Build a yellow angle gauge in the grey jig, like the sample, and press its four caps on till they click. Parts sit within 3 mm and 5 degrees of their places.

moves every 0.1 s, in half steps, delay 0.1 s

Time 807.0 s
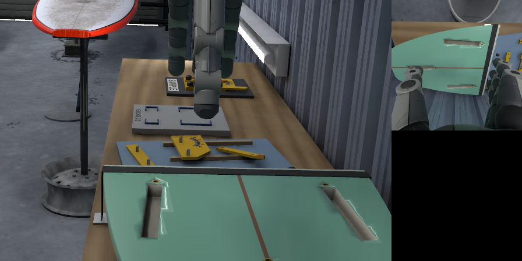C517 R503536430500600500498500600152t500408676i530590678m500590678r470590678e435403463

hold
Ri500503499r500503499
Ri500513494r500513494
Ri500520490r500520490
Ri500528483r500528483
Ri500521485r500521485
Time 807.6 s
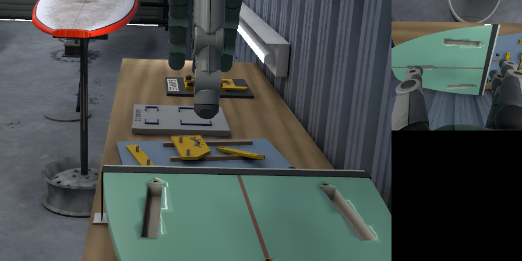C517 R503536430500600500498500600152t500408676i530606671m500590678r470606671e435403463

Ri500511491r500511491
Ri500505496r500505496
hold
Rt500501500i500507494m500499500r500507494
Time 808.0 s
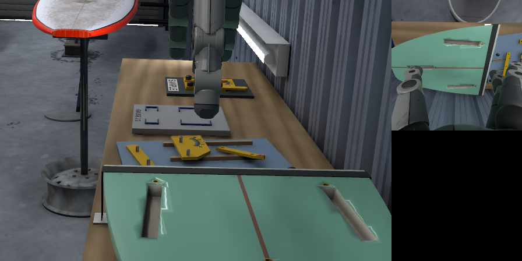C517 R503536430500600500498500600152t500407676i530619662m500590678r470619662e435403463

R496506514500504500500t500509500m500491500
R491518535500510500500t500512500i500503497m500488500r500503497
R487528558500516500500t500511499m500489499
R483534571500524500500t500509499m500490499
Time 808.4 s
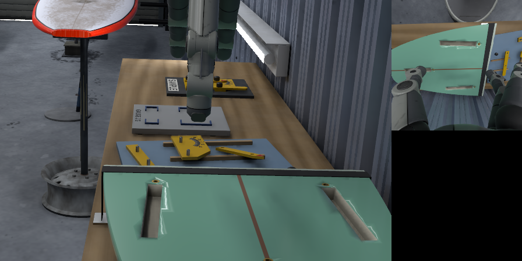C517 R501539435500600500503500600139t500417676i530624658m500579679r470624658e435403464

R482536575500528500500t500507500m500489500
R481538577500528500500t500507500m500488500
R481538577500528500500t500507500m500488500
R483536578501530498500t500507500m500488500
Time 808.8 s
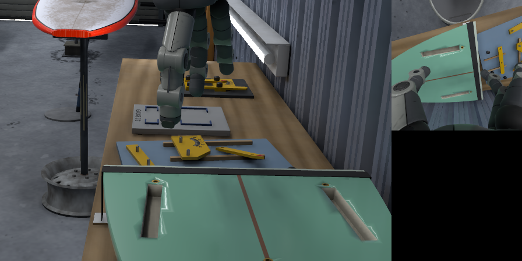C517 R497548454500600500527500596114t500427676i530625657m500564678r470625657e436403472

R482536575501528498500t500508500m500488500
R482538575502528501500t500508500m500488500
R481538577502528501500t500509500m500488500e514514546
R481536577500528500500t500509500m500488500
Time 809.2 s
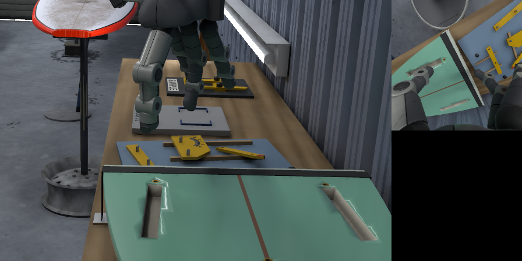C517 R493556469500600500546500589094t500434676i530625657m500551678r470625657e438405478

R481536577500528500500t500510499m500488500
R481538577503528499500t500510500m500488500
R482538575503528499500t500510500m500488500
R483536576500528500500t500510500m500488500
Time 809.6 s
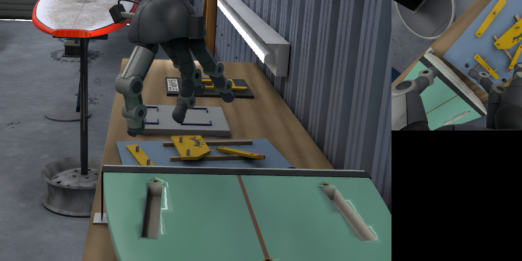C517 R489564486500600500565500576069t500445676i530625657m500537678r470625657e441408490

R483536578500528500500t500511500m500488500
R481536577501528498500t500512500m500488500
R482538575501528498500t500512500m500495500
R482540575502528501500t500512500m500495500
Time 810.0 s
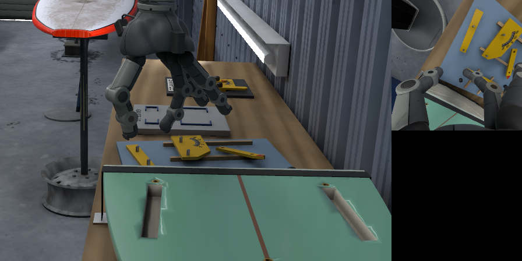C517 R485573503500600499580500560042t500457676i530625657m500523678r470625657e442414502

R482540573502528501500t500513500m500496500e497532560
R484540570501528498500t500513500
R485536557501524498500t500513500
R490532542503518499500t500504499i500499501m500494498r500499501
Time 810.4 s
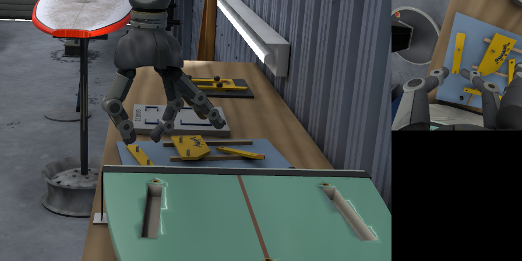C517 R481582519500600499591500541024t500471676i530625657m500519678r470625657e442421517

R495522522502510501500t500512496i500495505m500480492r500495505
Rt500504499i500500501m500496499r500500501
Rt500512496i500496503m500488495r500496503
R500498500t500500501i500502498m500512504r500502498
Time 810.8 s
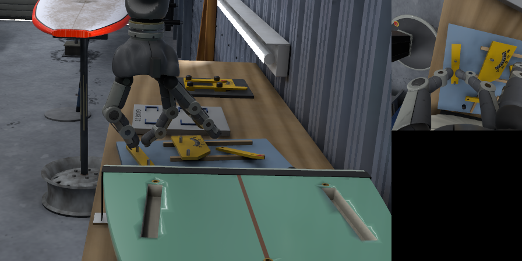C517 R480586524500600500594500534004t500480674i530623659m500508675r470623659e442426521

Rt500497502m500508504
R501506498m500507503
R500514496501500498500t500500501i500503497m500496499r500503497
R500518496t500503501i500504496m500501501r500504496
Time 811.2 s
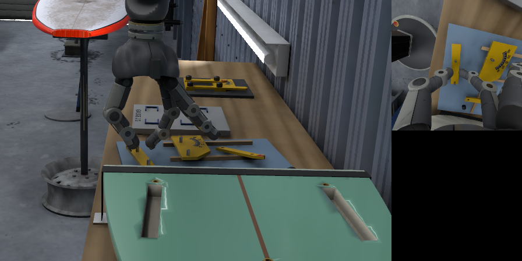C517 R480587523500600500594500535011t500480676i530621660m500514677r470621660e443426521

R499516497t500502500i500503497m500498500r500503497
R500510500t500505498i500501499m500494498r500501499
R499504502t500505500i500505496m500496501r500505496
R500502500
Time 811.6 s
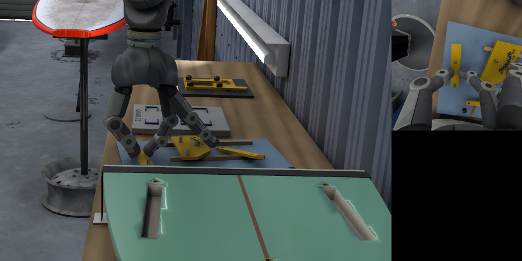C517 R480590523501600500594499535003t500483675i530619662m500510676r470619662e446428520

R500502500t500503501m500498502
Rt500504500
Rt500501500m500499499
Rt500503498i500501499m500494497r500501499
Rt500506497i500497503m500490495r500497503
Ri500492506m500489495r500492506
R500494500i500490508r500490508
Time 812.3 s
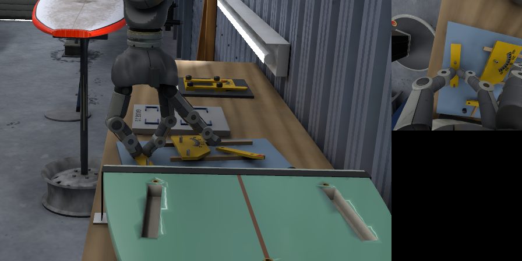C517 R480590523501600500594499535000t500486676i530621661m500508678r470621661e446428520

R500480504i500492506r500492506
R499472522500504500500i500492505r500492505
R500474544500508500500i500494504r500494504
R502482564498508499500i500493504r500493504
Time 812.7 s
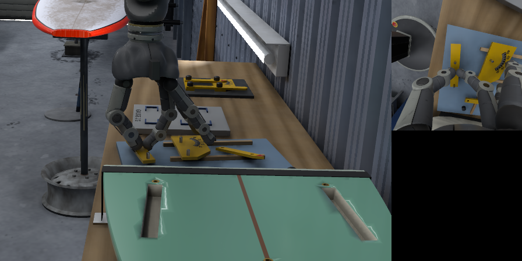C517 R480586525501600501594499533000t500486676i530611668m500508678r470611668e442426522

R503490580498510499500i500492504r500492504
R502496589500512500500
R501500595500512500500i500494503r500494503
R502500597500512500500i500494503r500494503e457534555
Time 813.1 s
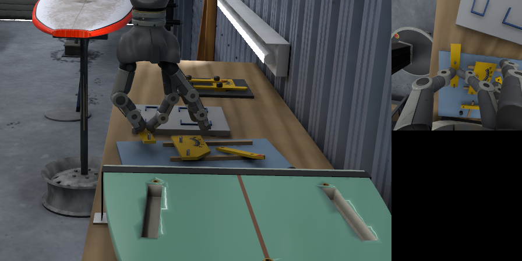C517 R481583542501600500597499526000t500486676i530601673m500508678r470601673e432428532

R501500599500512500500e459536552
R501500599501510498500e465536543
R503500596503510499500e469538539
R501502590503512499500e475540537
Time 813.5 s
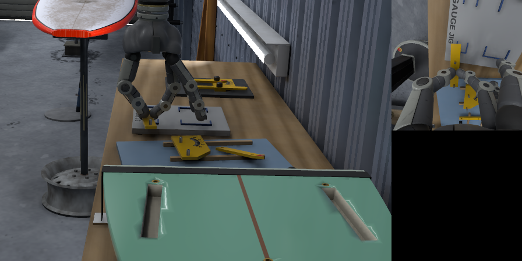C517 R481584564501600499599499517000t500486676i530596676m500508678r470596676e423437544

R501506586500512500500
R502510569500510500500
R501514547503506499500
R500512524503504499500
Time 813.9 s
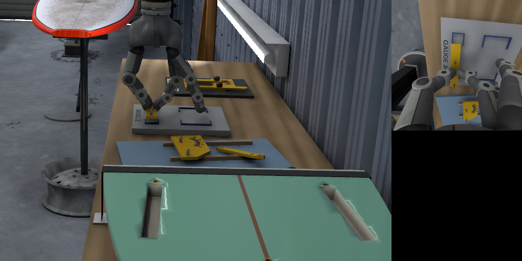C517 R481585583500600499600500508000t500486676i530596676m500508678r470596676e419446551

hold
hold
hold
hold
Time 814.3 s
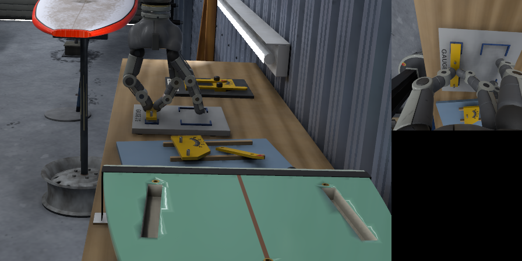C517 R481586586501600500600499506000t500486676i530596676m500508678r470596676e418448553

R500500500
R503502499
R503504499501500503500
R503504499
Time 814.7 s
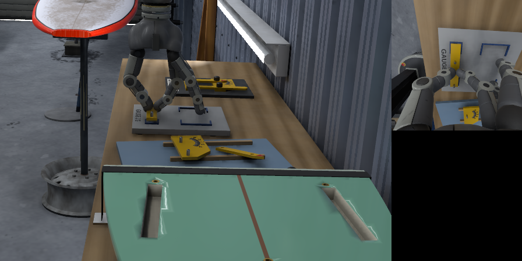C517 R482587586500600500600500506000t500486676i530596676m500508678r470596676e419448553

hold
R500504500
R498506499
R501506498
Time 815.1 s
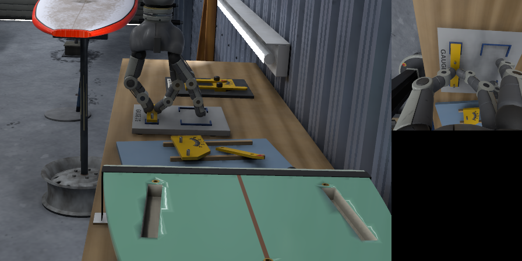C517 R482588586499600500600500506000t500486676i530596676m500508678r470596676e420449552

R500504500
R500502500
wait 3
R500500500t500503498i500508496m500495497r500508496
Rt500499499i500519489m500503499r500519489
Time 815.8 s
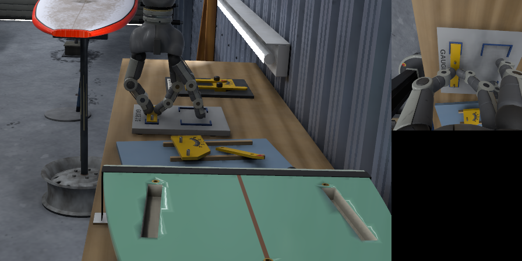C517 R482588586500600500600500506000t500486676i530596676m500508678r470596676e420450553

Rt500496500i500521487m500508500r500521487
Rt500495501i500518488m500509501r500518488
Rt500496501i500513490m500506501r500513490
Rt500497501
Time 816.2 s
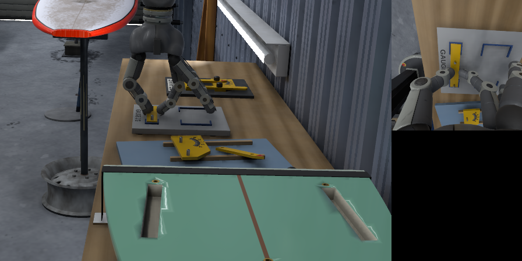C517 R482589586500600500600500506009t500483676i530619662m500516678r470619662e420450553

hold
Rt500498500
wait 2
R502484496t500495500m500505500
R504468491500498500500t500487500m500513500
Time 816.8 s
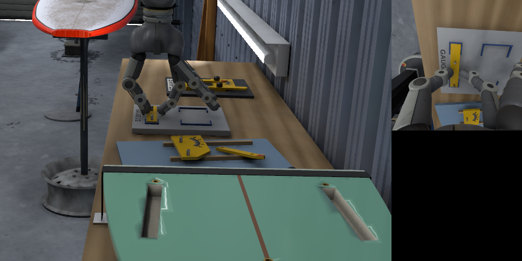C517 R482589586500600500600500506013t500480676i530624657m500517678r470624658e420450553

R511466472500496500500t500487500m500514500
R519472449500494500500
R530482428500494500500
R536492415500494500500e530476472
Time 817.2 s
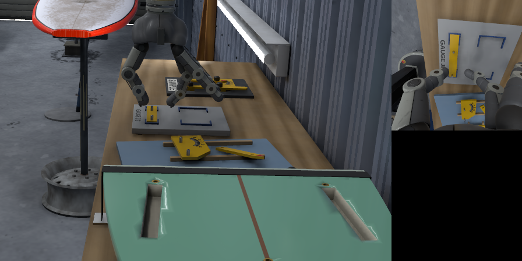C517 R485581578500600501600500510039t500468676i530624657m500530678r470624657e423441547

R537498409500494500500e536480470
R538498405498496499500
R541498404497496501500
R539500404499494502500
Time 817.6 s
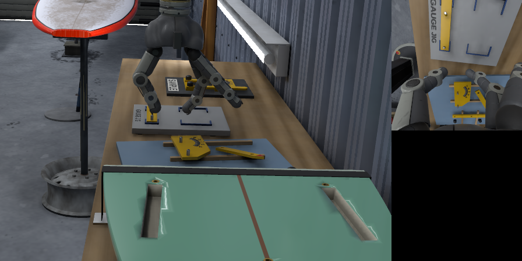C517 R492581560500600501599500513041t500467676i530624657m500531678r470624657e430437541

R536504411500494500500
R533508418500496500500
R525512439500496500500
R515514461500494500500
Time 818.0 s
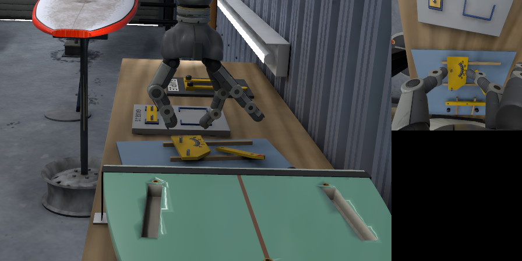C517 R501582540500600501598500518041t500467676i530624657m500531678r470624657e441434532

R508510482
hold
hold
hold
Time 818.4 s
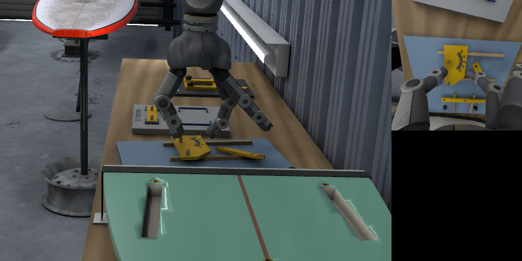C517 R503584535500600501598500520041t500467676i530624657m500531678r470624657e445435529

R498510499
R498518499498502499500
R498518499
R500514500t500504500m500496500
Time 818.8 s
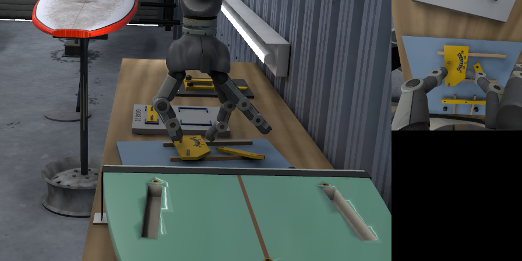C517 R503586535500600500598500520041t500467676i530624657m500531678r470624657e445436530

R500508500t500505500m500495500
R500504500t500505500m500495500
Rt500505500m500495500
R498504499t500505500m500494500
